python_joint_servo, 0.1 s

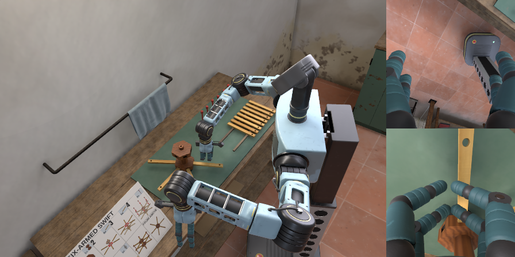R joints 63 39 -88 99 67 -77 -28, 444 -135 97, 1 2 -100, 2 100 2, 4, tips 19 -12 128, 19 8 126, -19 8 127, -19 -7 127. L joints 2 120 14 98 -57 99 -76, 391 420 482, 0 0 -100, 0 -100 0, 112, tips 19 66 131, 19 -66 131, -19 -66 131, -19 66 131. Torso joints 787. Base. Camera 199 839 1404, 20 -65 -73, -98 -17 -11
right.servo_j([1.099, 0.687, -1.538, 1.724, 1.165, -1.344, -0.481])
right.gripper.move(0.004)
right.move_thumb(0.019, -0.012, 0.128)
right.move_index(0.019, 0.008, 0.126)
right.move_middle(-0.019, 0.008, 0.127)
right.move_ring(-0.019, -0.007, 0.127)
left.servo_j([0.034, 2.103, 0.236, 1.717, -0.997, 1.728, -1.320])
left.gripper.move(0.112)
left.move_thumb(0.019, 0.066, 0.131)
left.move_index(0.019, -0.066, 0.131)
left.move_middle(-0.019, -0.066, 0.131)
left.move_ring(-0.019, 0.066, 0.131)
torso.move(0.787)
base.move(0.000, 0.000, 0.000)

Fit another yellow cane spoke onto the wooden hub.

right.servo_j([1.084, 0.915, -1.556, 1.910, 1.161, -1.314, -0.399])
right.gripper.move(0.023)
right.move_thumb(0.019, -0.020, 0.131)
right.move_index(0.019, 0.020, 0.131)
right.move_middle(-0.019, 0.020, 0.131)
right.move_ring(-0.019, -0.019, 0.131)
left.servo_j([0.034, 2.104, 0.237, 1.716, -0.996, 1.728, -1.321])
